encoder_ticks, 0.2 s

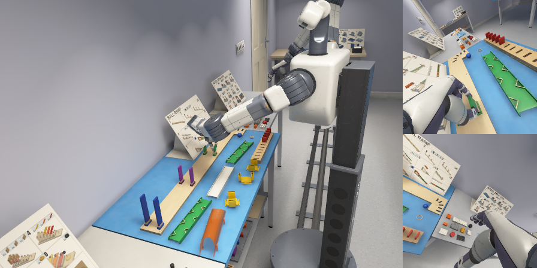R joints -7 146 -40 123 60 9 70, 409 -473 334, 0 0 -100, 100 0 0, 96, tips 15 -12 123, 21 106 124, 4 106 125, -13 107 122, -28 104 102. L joints 59 19 -78 56 -78 57 126, 580 38 64, -18 -4 -98, -20 98 0, 12, tips 15 -29 124, 15 -67 125, 6 -45 63, -10 -43 56, -22 -41 51. Torso joints 789. Base. Camera -291 1254 842, 56 -71 -42, -81 -58 -9
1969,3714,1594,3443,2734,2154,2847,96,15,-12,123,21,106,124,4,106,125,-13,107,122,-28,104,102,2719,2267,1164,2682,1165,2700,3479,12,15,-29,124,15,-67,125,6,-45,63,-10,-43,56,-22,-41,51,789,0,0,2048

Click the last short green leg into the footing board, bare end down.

1969,3714,1594,3443,2734,2154,2847,96,15,-12,123,21,106,124,4,106,125,-13,107,122,-28,104,102,2716,2263,1164,2674,1166,2699,3473,0,16,-43,120,17,-53,121,6,-44,63,-10,-43,55,-21,-41,51,789,0,0,2048
